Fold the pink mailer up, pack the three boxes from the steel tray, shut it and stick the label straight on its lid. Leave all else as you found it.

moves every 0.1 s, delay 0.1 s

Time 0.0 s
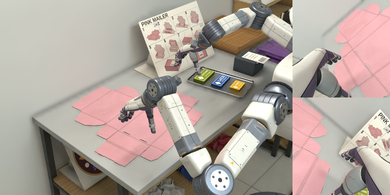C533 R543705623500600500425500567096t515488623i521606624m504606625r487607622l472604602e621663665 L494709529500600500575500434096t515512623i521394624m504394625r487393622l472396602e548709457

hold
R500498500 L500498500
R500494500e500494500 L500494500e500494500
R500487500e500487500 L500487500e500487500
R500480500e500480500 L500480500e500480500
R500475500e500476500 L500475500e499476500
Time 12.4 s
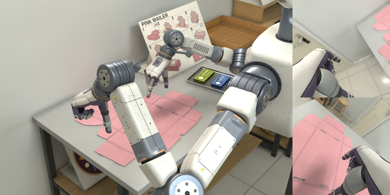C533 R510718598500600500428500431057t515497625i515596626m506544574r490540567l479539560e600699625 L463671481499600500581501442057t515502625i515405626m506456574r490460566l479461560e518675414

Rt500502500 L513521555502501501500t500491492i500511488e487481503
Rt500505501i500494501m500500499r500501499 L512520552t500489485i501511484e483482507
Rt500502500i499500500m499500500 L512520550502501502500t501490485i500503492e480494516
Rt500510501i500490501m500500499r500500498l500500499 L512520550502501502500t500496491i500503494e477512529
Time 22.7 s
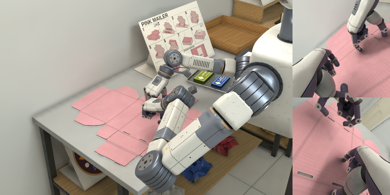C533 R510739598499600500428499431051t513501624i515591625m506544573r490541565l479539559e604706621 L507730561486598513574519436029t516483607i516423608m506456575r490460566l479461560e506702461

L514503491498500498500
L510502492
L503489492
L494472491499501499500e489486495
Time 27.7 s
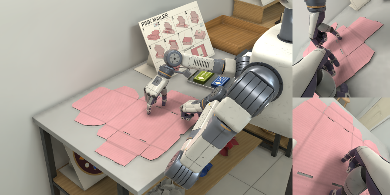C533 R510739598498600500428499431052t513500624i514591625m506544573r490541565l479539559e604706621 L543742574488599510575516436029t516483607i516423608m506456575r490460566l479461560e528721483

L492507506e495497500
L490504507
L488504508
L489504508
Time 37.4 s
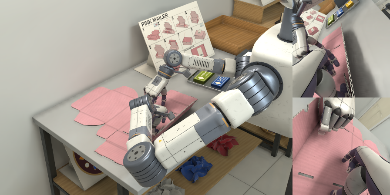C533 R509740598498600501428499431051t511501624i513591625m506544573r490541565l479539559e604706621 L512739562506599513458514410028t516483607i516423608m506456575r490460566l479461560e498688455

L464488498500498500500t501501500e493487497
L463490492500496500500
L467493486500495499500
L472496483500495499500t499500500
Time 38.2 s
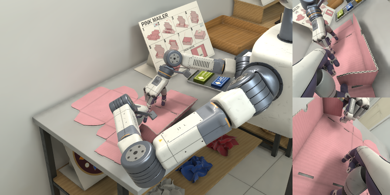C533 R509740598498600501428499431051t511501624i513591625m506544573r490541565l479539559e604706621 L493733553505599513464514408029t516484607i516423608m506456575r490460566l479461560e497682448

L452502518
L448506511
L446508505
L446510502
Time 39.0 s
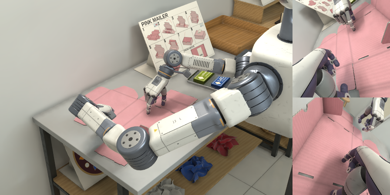C533 R509740598498600501428499431051t511501624i513591625m506544573r490541565l479539559e604706621 L456736557506599514464515408029t516484607i516423608m506456575r490460566l479461560e492682469

hold
hold
hold
hold
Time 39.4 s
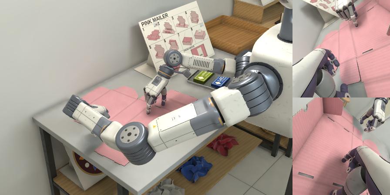C533 R509740598498600501428499431051t511501624i513591625m506544573r490541565l479539559e604706621 L455736557505599513464514408029t516484607i516423608m506456575r490460566l479461560e492682469

hold
L497504502
hold
L497504502
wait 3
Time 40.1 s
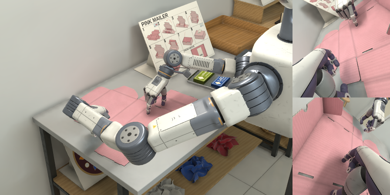C533 R509740598498600501428499431051t511501624i513591625m506544573r490541565l479539559e604706621 L454737557505599513464514408029t516484607i516423608m506456575r490460566l479461560e492683469

L498517503
L498529503
L499527504
L500514506
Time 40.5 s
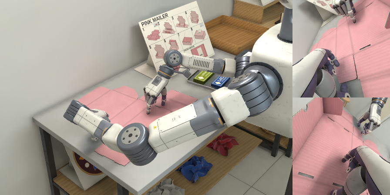C533 R509740598498600501428499431051t511501624i513591625m506544573r490541565l479539559e604706621 L455743557505599513464514408029t516483607i516423608m506456575r490460566l479461560e493685472

L502506507
L503505508
L502502507
L501498506t501500500
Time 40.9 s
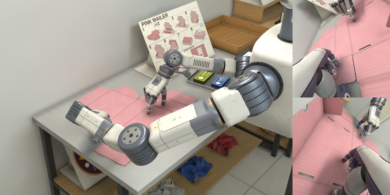C533 R509740598498600501428499431051t511501624i513591625m506544573r490541565l479539559e604706621 L456743559505599513464514408029t515484607i516423608m506456575r490460566l479461560e493686472

L500493505
L501488506
L502485507
L504484509t502498499
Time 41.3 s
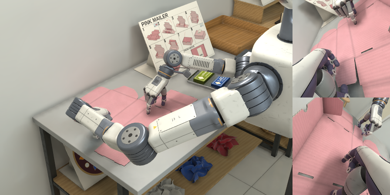C533 R509740598498600501428499431051t511501624i513591625m506544573r490541565l479539559e604706621 L456739560505599513464514408030t515485607i516423608m506456575r490460566l479461560e492684471

L505485511
L505487511
L499494503
L492504493t502498499
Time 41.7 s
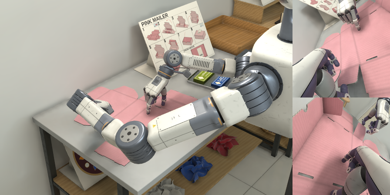C533 R509740598498600501428499431051t511501624i513591625m506544573r490541565l479539559e604706621 L458733562505599513464514408029t516484607i516423608m506456575r490460566l479461560e492682471

L487523487e502503496
L488535489t499500500
L499529503
L509511518
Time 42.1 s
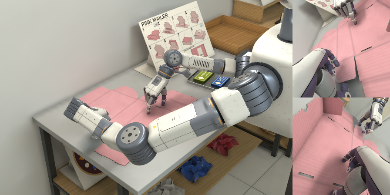C533 R509740598498600501428499431051t511501624i513591625m506544573r490541565l479539559e604706621 L455742558505599513464514408028t516483606i516423608m506456575r490460566l479461560e493685471

L513490524
L511477521t500501500
L512473523
L516478527
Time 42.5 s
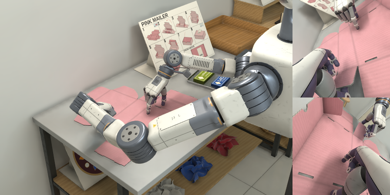C533 R509740598498600501428499431051t511501624i513591625m506544573r490541565l479539559e604706621 L461735566505599513464514408029t516484607i516423608m506456575r490460566l479461560e492683473

L519487531
L520495533e499497515
L520503532503500498500
L517510529507500497500
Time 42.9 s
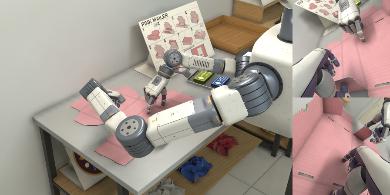C533 R509740598498600501428499431051t511501624i513591625m506544573r490541565l479539559e604706621 L469731578505599514464515408029t516484607i516423608m506456575r490460566l479461560e491683479

L514518524509500496500
L511521520509500496500
L507524515508500496500
L504524511506500497500
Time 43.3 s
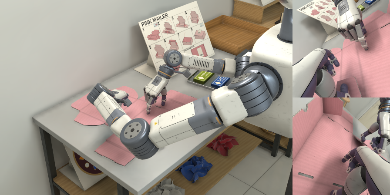C533 R509740598498600501428499431051t511501624i513591625m506544573r490541565l479539559e604706621 L475737586510596526465528411029t516484607i516423608m506456575r490460566l479461560e496690482

L501518507
L499508503
L496497498496500501500
L491486493492500502500
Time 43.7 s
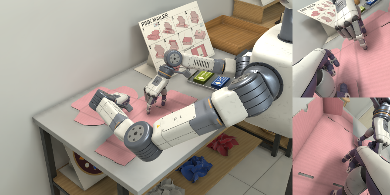C533 R509740598498600501428499431051t511501624i513591625m506544573r490541565l479539559e604706621 L475739586511596527465529411029t516483607i516423608m506456575r490460566l479461560e496691483

L484478486489500504500
L481480480488500505500
L478488475491500503500e489479486
L478492472
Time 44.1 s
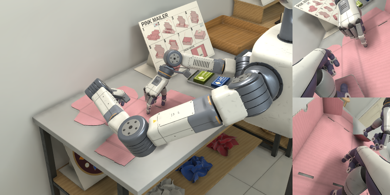C533 R509740598498600501428499431051t511501624i513591625m506544573r490541565l479539559e604706621 L469731578505599514464515408029t516483607i516423608m506456575r490460566l479461560e492683479

L482487467
L489479463
L494485459
L496499455500501500500
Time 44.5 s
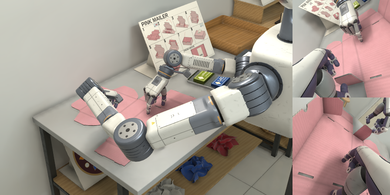C533 R509740598498600501428499431051t511501624i513591625m506544573r490541565l479539559e604706621 L465724563504599513464514408029t516483607i516423608m506456575r490460566l479461560e491679466

L496513453500502499500
L496519452500503499500
L497523452499503499500
L498523452499503499500e511496464
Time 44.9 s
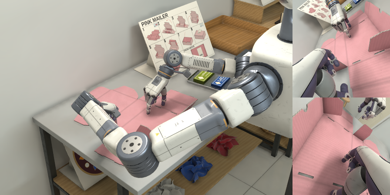C533 R509740598498600501428499431051t511501624i513591625m506544573r490541565l479539559e604706621 L465729544505599513461514409029t516483607i516423608m506456575r490460566l479461560e495680450

L498524451499503499500
L497522454500503499500
L497515471
L497508488
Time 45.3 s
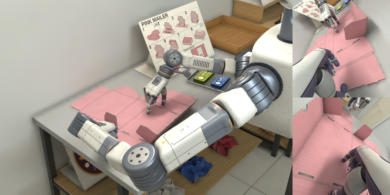C533 R509740598498600501428499431051t511501624i513591625m506544573r490541565l479539559e604706621 L465737526506599513458515410029t516483607i516423608m506456575r490460566l479461560e499678439

L498503501499500500500
hold
hold
L497517503
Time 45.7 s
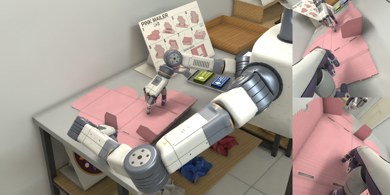C533 R509740598498600501428499431051t511501624i513591625m506544573r490541565l479539559e604706621 L465737525505599513458514410029t516483607i516423608m506456575r490460566l479461560e499678438

L498529504
L499527505
L499512506
L502506507
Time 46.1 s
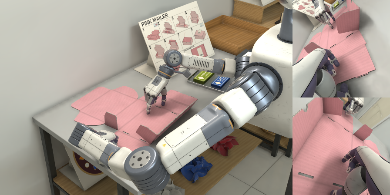C533 R509740598498600501428499431051t511501624i513591625m506544573r490541565l479539559e604706621 L465743526505599513458514410029t516483607i516423608m506456575r490460566l479461560e499681441

L503505508
L502501507
L501497506
L500491506
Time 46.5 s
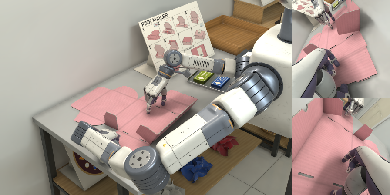C533 R509740598498600501428499431051t511501624i513591625m506544573r490541565l479539559e604706621 L467743528505599512458513410030t516484607i516423608m506456575r490460566l479461560e499681441

L501486507t500499500
L503484508
L504484511
L506486513t501497499e497494501
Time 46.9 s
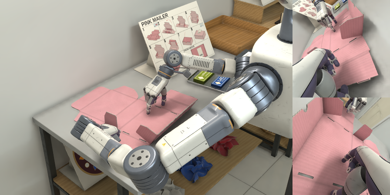C533 R509740598498600501428499431052t511500624i513590625m506544573r490541565l479539559e604706621 L468737529505599512458513410031t515486608i516423608m506456575r490460566l479461560e499679440

L507487515t501496498e496493502
L508490515
L509493516t501495498
L510495518t501495498
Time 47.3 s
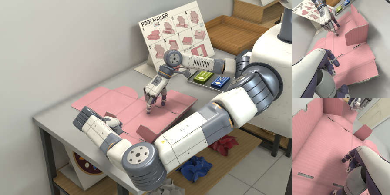C533 R509740598498600501428499431052t511500624i513590625m506544573r490541565l479539559e604706621 L470731532505599512458513410031t515485607i516423608m506456575r490460566l479461560e498676440

L511497521t501495498
L513499522
L510503518t500497499
L499510503
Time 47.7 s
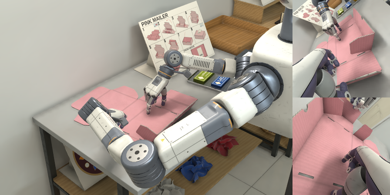C533 R509740598498600501428499431051t511501624i513591625m506544573r490541565l479539559e604706621 L474727538505599512458513410025t516479605i516423608m506456575r490460566l479461560e497676442

L486515486501501498500t500502501
L477521473504500496500t500503501
L474526470508500495500t500504501
L479535476510500494500t500503501
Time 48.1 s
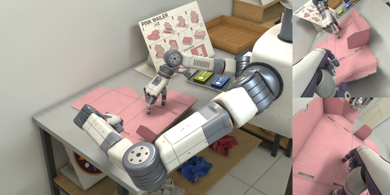C533 R509740598498600501428499431051t511501624i513591625m506544573r490541565l479539559e604706621 L468733530508598517458519411027t516482606i516423608m506456575r490460566l479461560e499678439

L487540487510500495500
L500531504504500497500
L509514518499500500500e499504506
L511498521495500502500
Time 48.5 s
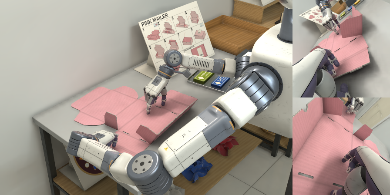C533 R509740598498600501428499431051t511501624i513591625m506544573r490541565l479539559e604706621 L467742529511596525459527413029t516483607i516423608m506456575r490460566l479461560e501683441

L510491518495500502500
L508485518494500503500
L512485521494500503500
L513488524494500503500
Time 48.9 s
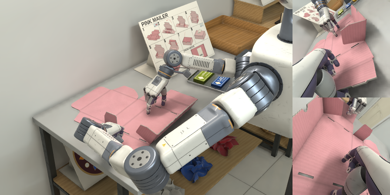C533 R509740598498600501428499431051t511501624i513591625m506544573r490541565l479539559e604706621 L472737535508598517458519411029t516484607i516423608m506456575r490460566l479461560e499681442

L513492523495500502500
L509493519
L507491514
L505484512502500498500t500499500
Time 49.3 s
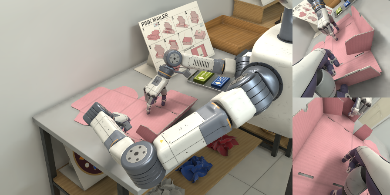C533 R509740598498600501428499431051t511501624i513591625m506544573r490541565l479539559e604706621 L477733542505599513458514410030t516484607i516423608m506456575r490460566l479461560e497680445

L505478512505500497500
L508475516506500496500
L511476520507500496500t500497499e498497502
L514479525506500496500t500496498e496498507
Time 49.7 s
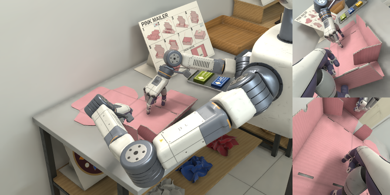C533 R509740598498600501428499431052t511500624i513591625m506544573r490541565l479539559e604706621 L480723546509598520458522412031t516486608i516423608m506456575r490459566l479461560e496678445

L516485528
L518491530t500496498
L516494527500500499500t500496499
L507484515t500497499
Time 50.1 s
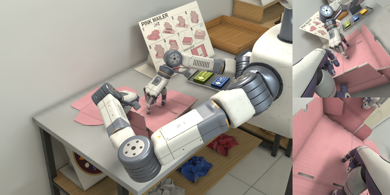C533 R509740598498600501428499431051t511501624i513591625m506544573r490541565l479539559e604706621 L487717556510597522458524412029t516483607i516423608m506456575r490459566l479461560e494678450

L497470502499499500500t500501504i499495506r500502500
L495463499499498500500t499507511i499495509
L501470505497497501500t499509511i499495508r499500500
L511479518494494502500t498507506i500497504r500499500
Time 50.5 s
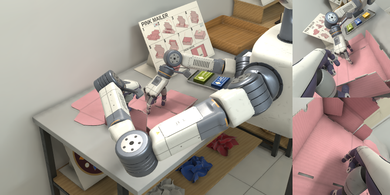C533 R509740598498600501428499431051t511501624i513591625m506544573r490541565l479539559e604706621 L488705557509597521460522411038t515490617i515417617m506456575r490461566l479461560e492674450

L518486528491492503500t498503502
L514494523t500501500e492491520
L505499512497498501500t501500499
hold
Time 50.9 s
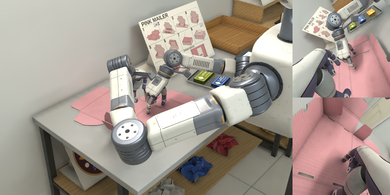C533 R509740598498600501428499431051t512501624i514591625m506544573r490541565l479539559e604706621 L493700564505599513466514407042t514492618i515415618m506456575r490460566l479461560e489670457

hold
hold
R501503503499499497500 L499516505497500501500t501503505i500495507
R500481505t504499501i502503500m500500501r500500501 L501529508494500502500t501503506
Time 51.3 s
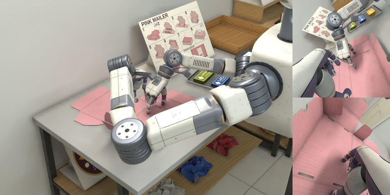C533 R510739598499600501428500430052t513501624i513593625m506544573r490541565l479539559e604706621 L493702564504599512466513407044t515493619i515413621m506456575r490460566l479461560e489671457

R508464507499499499500t502497500i502502500l500500501 L502537509491500502500t499502505
R521457507t501502499i501495498m500500501 L504534507492500503500t502501502
R534466505500502501500t501509494i500487486 L505534504494500503500t502501501
R538478502499505502500t501513487i501486483 L505535503496500502500t501501500
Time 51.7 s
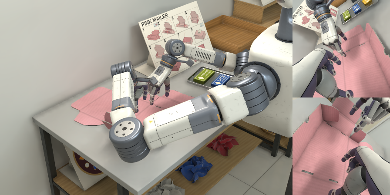C533 R516726601500600500428500431045t516504623i515585621m506544574r490541566l478539560e608703626 L494716566501600502465502406048t517496624i515410625m506456575r490460566l479461560e489674463

R541494498497510503500t500512484i501492486e547512504 L501537502t498501500
R545506494496514504500t499504491e558517498 L499537501
R548512491496516504500t499502498i500499500e565516493 L500536500
R550513490497516504500t500507499i500494499m500500498r500500498l501500498e569511490 L501534500
